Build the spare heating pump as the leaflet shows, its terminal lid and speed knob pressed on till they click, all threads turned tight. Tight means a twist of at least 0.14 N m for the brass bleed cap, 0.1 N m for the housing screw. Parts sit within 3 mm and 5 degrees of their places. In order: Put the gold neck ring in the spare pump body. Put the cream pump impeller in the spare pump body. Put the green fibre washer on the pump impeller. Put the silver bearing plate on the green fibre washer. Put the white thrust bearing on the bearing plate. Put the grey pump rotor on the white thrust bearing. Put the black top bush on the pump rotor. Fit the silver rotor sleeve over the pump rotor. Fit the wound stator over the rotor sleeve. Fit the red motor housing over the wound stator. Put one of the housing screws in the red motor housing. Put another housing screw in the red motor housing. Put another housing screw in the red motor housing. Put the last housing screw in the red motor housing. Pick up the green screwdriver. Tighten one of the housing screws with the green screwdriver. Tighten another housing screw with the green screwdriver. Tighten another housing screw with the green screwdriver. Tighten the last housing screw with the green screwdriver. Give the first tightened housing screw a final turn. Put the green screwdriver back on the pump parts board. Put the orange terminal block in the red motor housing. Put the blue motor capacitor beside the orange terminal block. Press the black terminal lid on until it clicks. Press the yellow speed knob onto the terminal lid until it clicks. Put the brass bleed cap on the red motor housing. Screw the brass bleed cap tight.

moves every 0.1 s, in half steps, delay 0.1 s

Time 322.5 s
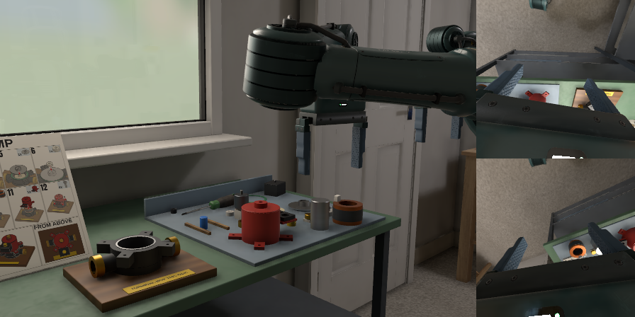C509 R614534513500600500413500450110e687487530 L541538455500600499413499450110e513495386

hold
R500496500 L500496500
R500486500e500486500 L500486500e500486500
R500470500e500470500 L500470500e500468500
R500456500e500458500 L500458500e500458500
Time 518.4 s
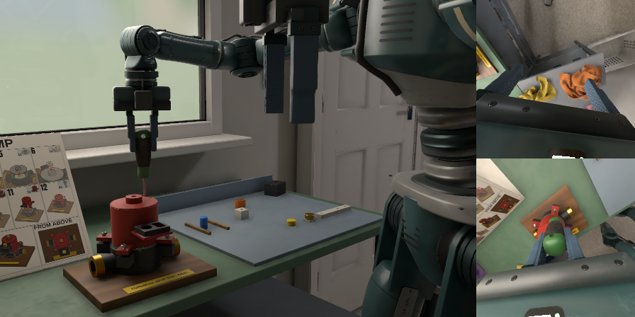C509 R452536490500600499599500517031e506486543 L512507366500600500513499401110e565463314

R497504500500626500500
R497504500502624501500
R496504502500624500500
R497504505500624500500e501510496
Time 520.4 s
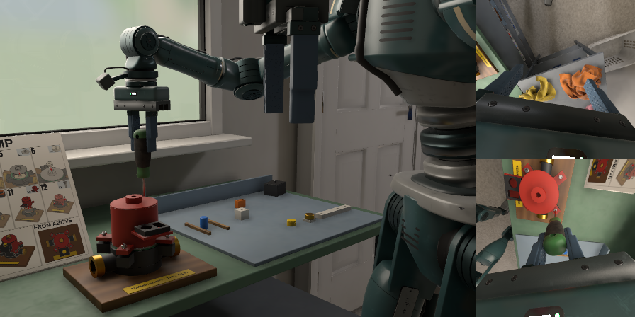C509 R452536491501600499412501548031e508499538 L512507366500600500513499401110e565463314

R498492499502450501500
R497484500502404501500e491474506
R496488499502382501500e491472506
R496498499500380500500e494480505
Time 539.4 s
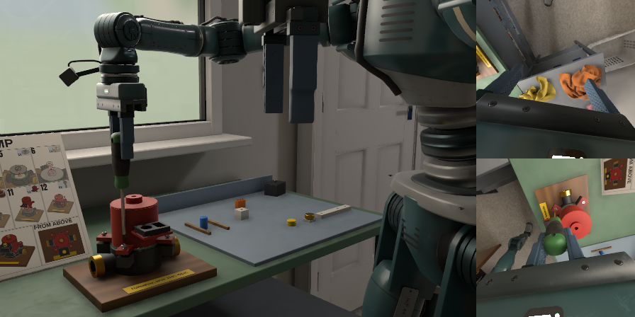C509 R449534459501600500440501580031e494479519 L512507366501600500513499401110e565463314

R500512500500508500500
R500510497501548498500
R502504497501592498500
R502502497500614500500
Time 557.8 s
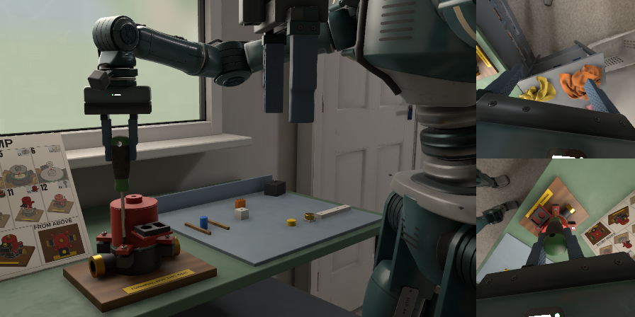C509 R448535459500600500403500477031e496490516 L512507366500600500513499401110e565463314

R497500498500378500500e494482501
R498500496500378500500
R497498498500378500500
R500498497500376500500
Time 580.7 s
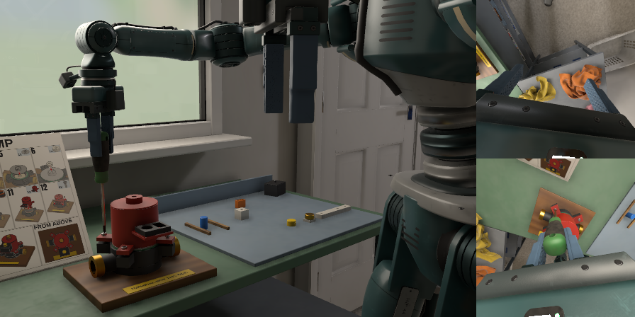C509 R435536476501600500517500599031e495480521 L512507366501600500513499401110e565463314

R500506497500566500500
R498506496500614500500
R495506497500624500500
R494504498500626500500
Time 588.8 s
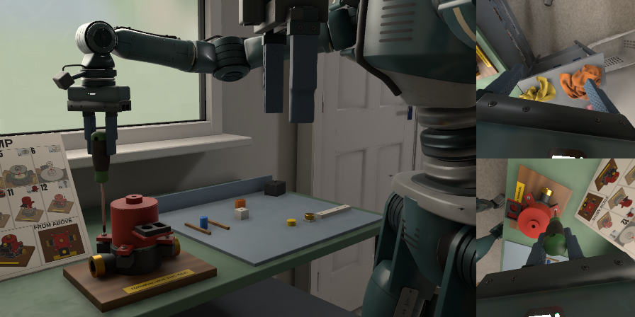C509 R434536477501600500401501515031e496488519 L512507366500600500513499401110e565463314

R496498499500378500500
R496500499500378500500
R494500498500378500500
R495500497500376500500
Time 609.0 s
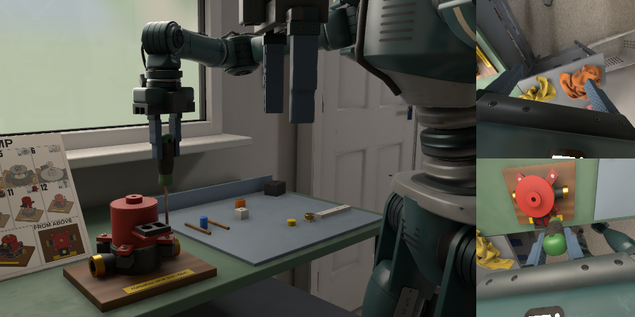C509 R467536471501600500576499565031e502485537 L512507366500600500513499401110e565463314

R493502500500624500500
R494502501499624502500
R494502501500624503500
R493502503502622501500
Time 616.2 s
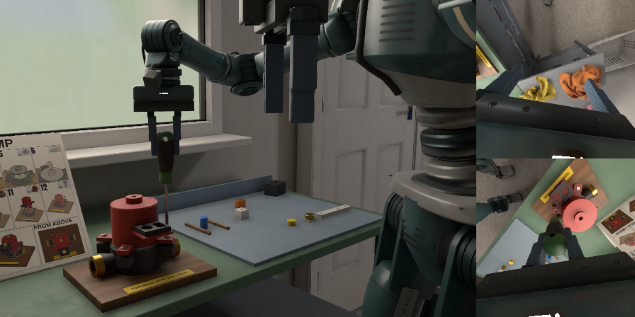C509 R466535474501600500404501473031e505497536 L512507366500600500513499401110e565463314

R496500499500376500500
R495498497500376500500
R496500495500378500500
R499500494500378500500e493480500
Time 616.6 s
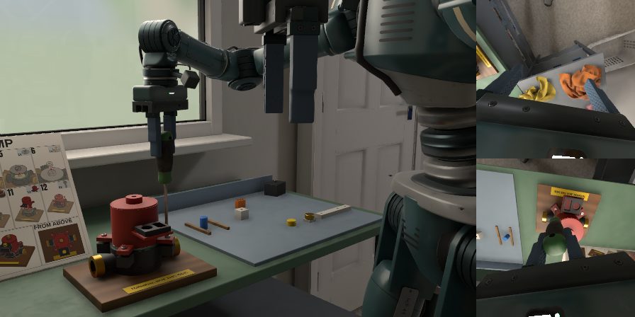C509 R465535473501600500461500408031e504494536 L512507366501600499513499401110e565463314

R499500494500376500500
R499498494500376500500
R502500494500378500500
R502498494500378500500
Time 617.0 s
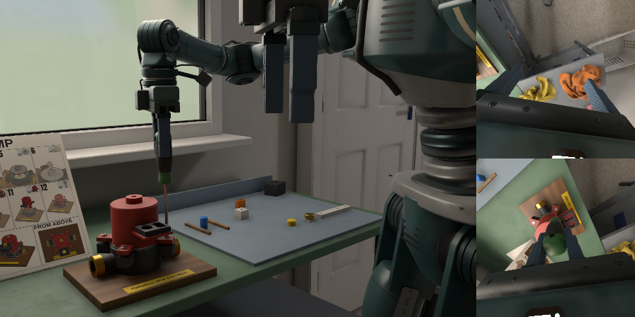C509 R465535472501600500548500412031e503490536 L512507366501600499513499401110e565463314

R503500495502376501500e496482502
R505500496502376501500
R506498499500378500500
R506500499501378498500
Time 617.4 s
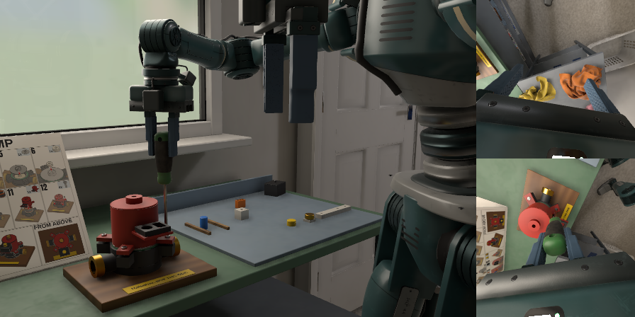C509 R465535471500600501598500482031e502487536 L512507366500600500513499401110e565463314

R504500501500376500500
R504500501500376500500
R506498502500376500500
R505500503500378500500e500484507
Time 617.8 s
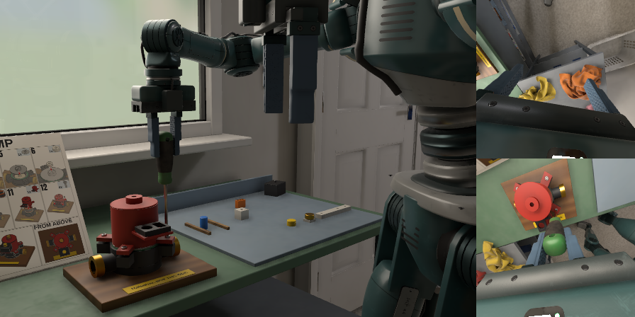C509 R466535471500600500575500566031e502486537 L512507366501600500513499401110e565463314

R504500505500378500500
R503500507500378500500
R502506504500376500500
R499510504500392500500
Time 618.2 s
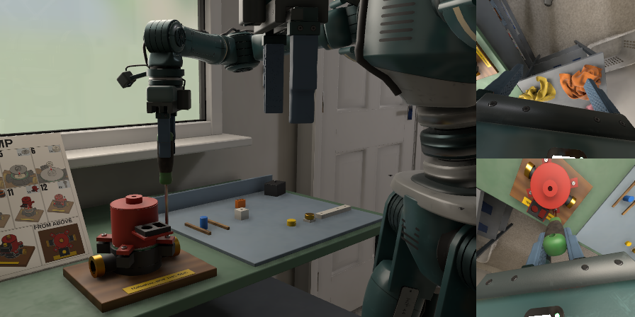C509 R467535472500600500495500600031e502483539 L512507366501600500513499401110e565463314

R499508502500476500500
R500504497500568500500
R499504494502614501500e497506493
R499504494502622501500
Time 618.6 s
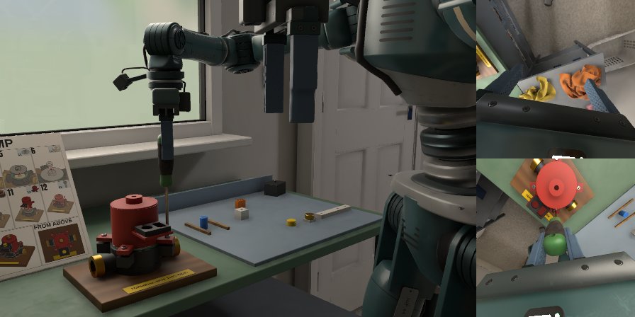C509 R467536472500600500497500600031e503484539 L512507366500600500513499401110e565463314

R496504495500624500500
R495504497500624500500
R494504498500624500500
R496504499499616502500e500504497
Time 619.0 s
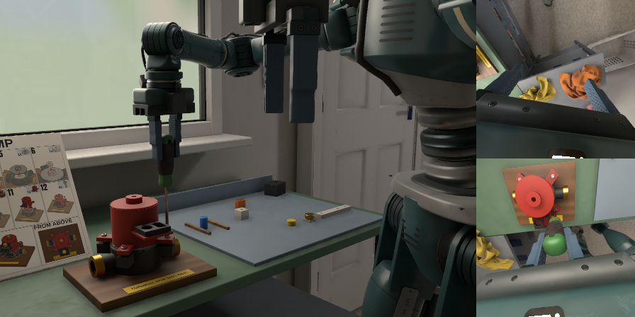C509 R467537471501600501576499565031e502486537 L512507366500600499513499401110e565463314

R497504500499574502500
R497504500500528500500
hold
hold
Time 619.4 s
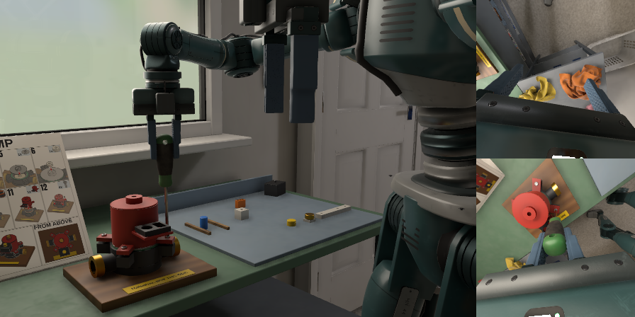C509 R466537471501600500597499526031e502486537 L512507366500600500513499401110e565463314

R497504500502550501500
R494504501500600503500
R496504502499622502500
R495504504499624502500
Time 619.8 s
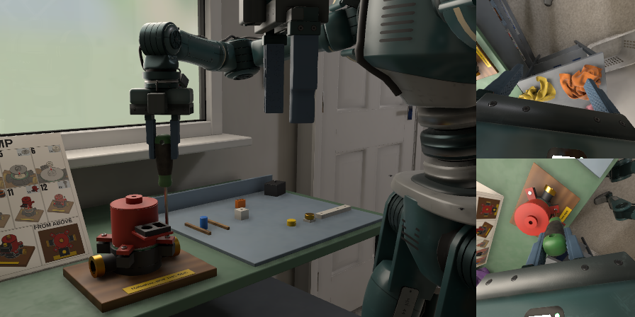C509 R465537471501600501598499480031e502488536 L512507366500600500513499401110e565463314

R495504504500622500500
R495504504500624500500
R497504505500624500500e504510501
R498504506499624502500
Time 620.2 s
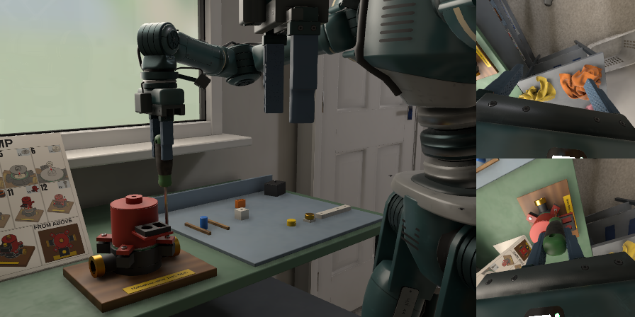C509 R465537472501600500546500411031e503491536 L512507366500600500513499401110e565463314

R501504506499624502500
R501504506500624500500
R502504504500624500500
R504504505500624500500e506516502
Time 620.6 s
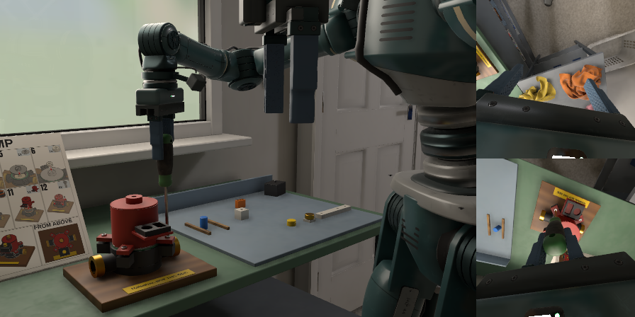C509 R465537473501600500459501409031e504494536 L512507366500600500513499401110e565463314

R505504503500624503500
R506502502499624502500
R504496501500624500500
R503490500500608500500
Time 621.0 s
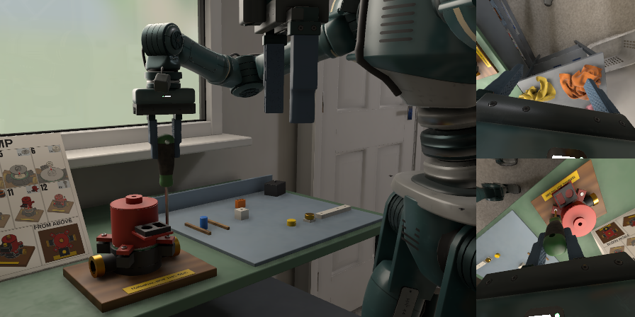C509 R466537474501600500403501475031e505498536 L512507366500600500513499401110e565463314

R500490500500524500500e498496499
R497496500500430500500e492468511
R494500501500386500500e490458515
R493500500500378500500
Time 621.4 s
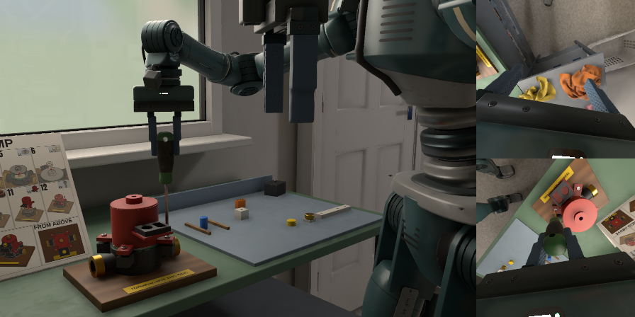C509 R466535474501600500404501473031e505497536 L512507366500600500513499401110e565463314

R494498498500378500500
R495498497500378500500
R498500496500378500500e494482501
R499500494500376500500
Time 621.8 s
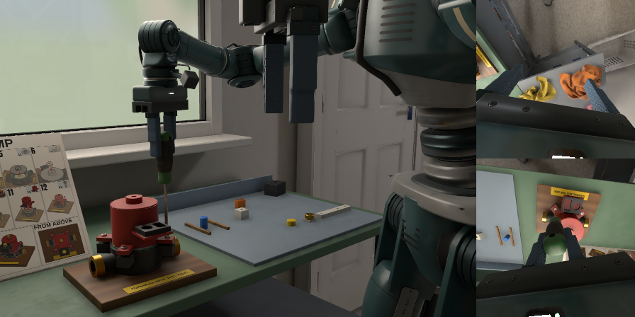C509 R465535473501600500461500408031e504492537 L512507366501600499513499401110e565463314

R499500494500378500500
R499498494500376500500
R502500494500376500500
R502500494500378500500e496484499
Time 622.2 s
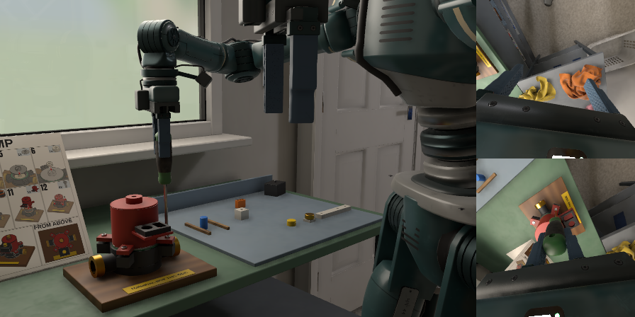C509 R465535472501600500547500412031e503489536 L512507366500600500513499401110e565463314

R503500495500376500500
R504498498500376500500
R506500499500378500500
R506498499500378500500
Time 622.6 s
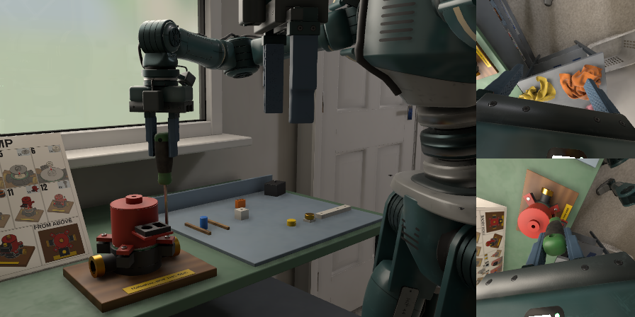C509 R465535471501600500599499483031e502486537 L512507366501600500513499401110e565463314

R506500499502378501500e498484503
R506500499502376501500
R505498503500378500500
R505500503498378499500
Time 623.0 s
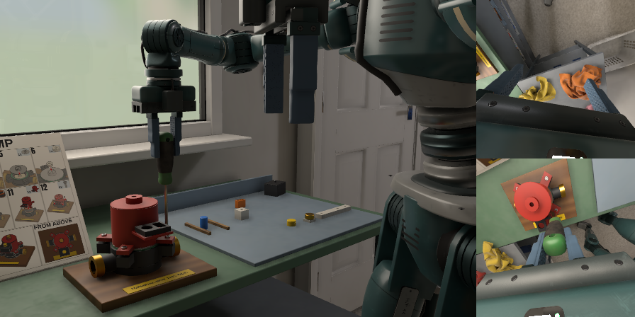C509 R467535471500600501575500566031e502484537 L512507366501600500513499401110e565463314

R504500505500376500500
R504500505500376500500
R501506506500378500500e501488506
R499512504500394500500
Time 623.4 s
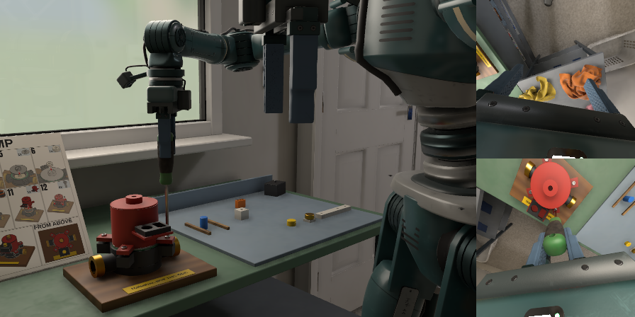C509 R467536472500600500495500600031e502483539 L512507366500600500513499401110e565463314

R499508502500476500500
R500504497500566500500
R499504494500614500500
R499504494500624500500
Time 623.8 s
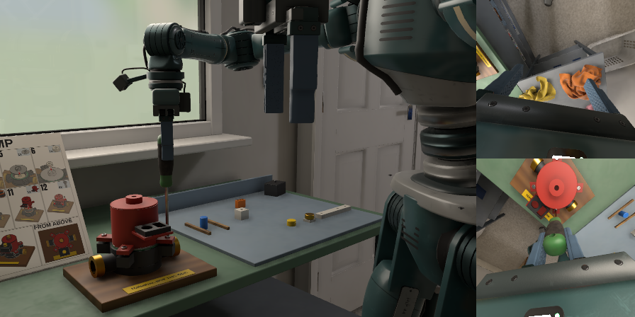C509 R467537472500600500496500600031e502482539 L512507366500600500513499401110e565463314

R496504495500626500500e497508493
R495504497500626500500
R495504497500624500500
R494504498502624501500
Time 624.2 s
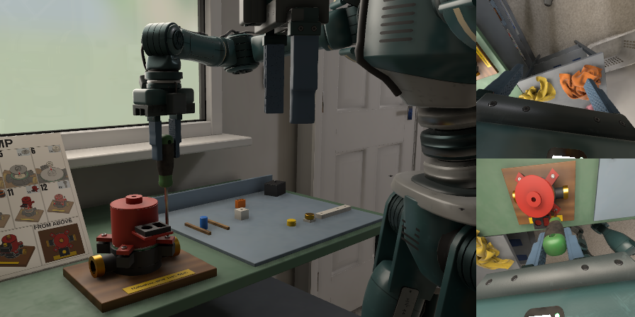C509 R466537471501600500576499565031e502484538 L512507366500600500513499401110e565463314

R496504499500624500500
R494504501499626502500e501508498
R494504501499624502500
R493504503500626500500
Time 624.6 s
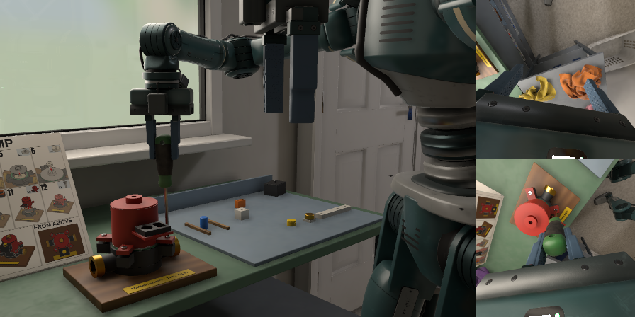C509 R466537471500600500598500481031e502487537 L512507366500600500513499401110e565463314

R495504504500626500500
R497504505499626502500
R498504506499624502500e505510503
R498504506499624502500
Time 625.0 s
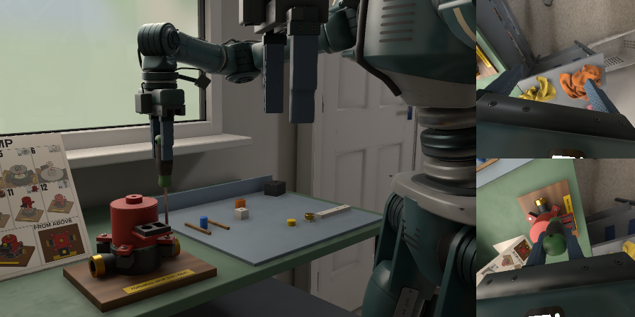C509 R465537472501600500546500411031e503489536 L512507366500600500513499401110e565463314

R499504504500626500500
R501504506500626500500
R502504504500624500500
R504504505500624503500
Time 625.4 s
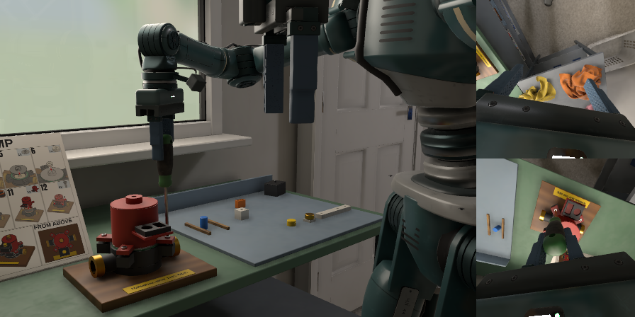C509 R465537473501600500460500409031e504492536 L512507366500600500513499401110e565463314

R505504503502624501500e506514502
R503502502500624500500
R504496501500624500500
R506490499502608501500
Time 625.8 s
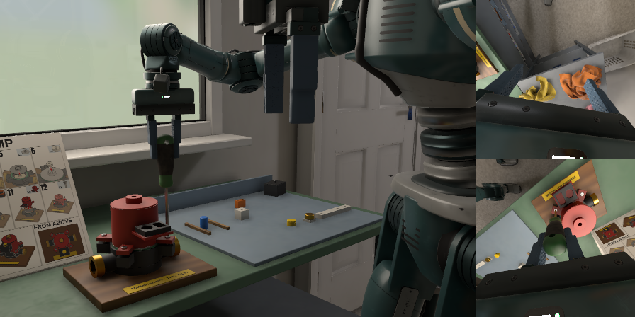C509 R466537474501600500403501475031e505495536 L512507366501600500513499401110e565463314

R500490500500524503500
R496496502500434500500e497484505
R494500501500388500500
R496500499500378500500
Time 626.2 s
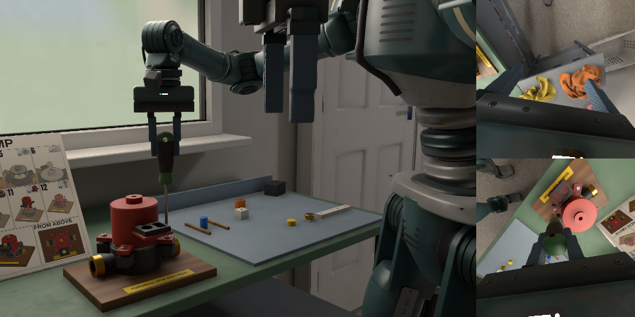C509 R466536474501600500404501473031e505496536 L512507366500600500513499401110e565463314

R495500497500376500500
R495498497501378498500
R496498495501378498500e493480500
R499500494500378500500
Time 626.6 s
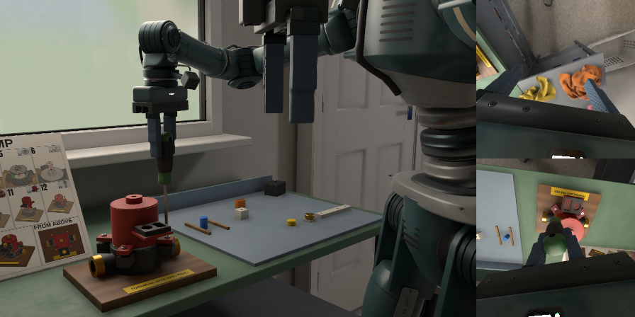C509 R465536473501600500461501408031e504493536 L512507366501600499513499401110e565463314

R498500496500376500500
R499500494500376500500
R500498493500376500500
R503500495500376500500e496482502
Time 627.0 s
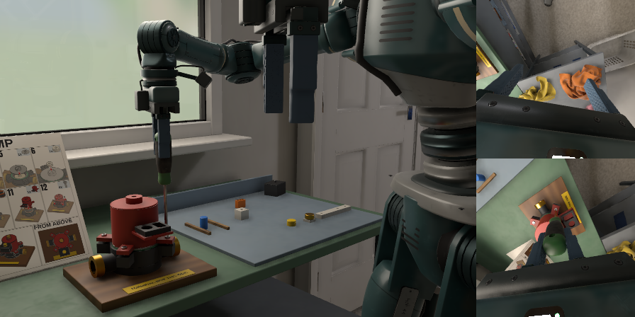C509 R464536472501600500547500412031e503490536 L512507366501600499513499401110e565463314

R505500496500376500500
R504498498500378500500
R505500496500378500500
R504498498500386500500
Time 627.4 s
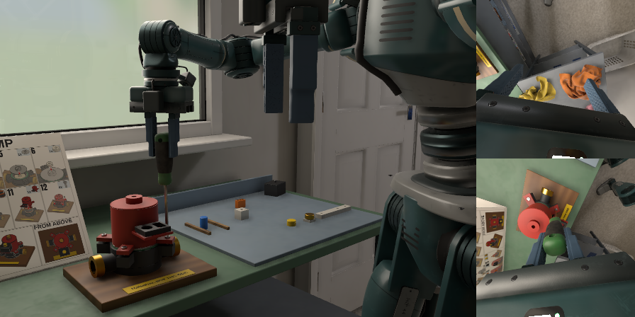C509 R465536471501600500598499482031e502487537 L512507366500600500513499401110e565463314

R503500500502428501500
R502500501500472500500
R500500500500494500500
hold
